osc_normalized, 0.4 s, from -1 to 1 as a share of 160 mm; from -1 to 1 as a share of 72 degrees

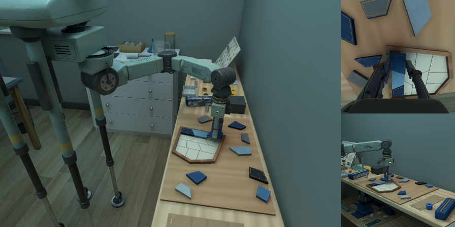R 697 51 55, 1 0 -100, -14 -99 0, 39. Base. Camera 655 -728 608, -17 83 -53, 98 20 0

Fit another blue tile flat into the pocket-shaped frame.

[0.003, 0.005, -0.055, 0.000, 0.000, 0.000, 0.44, 0.000, 0.000, 0.000]
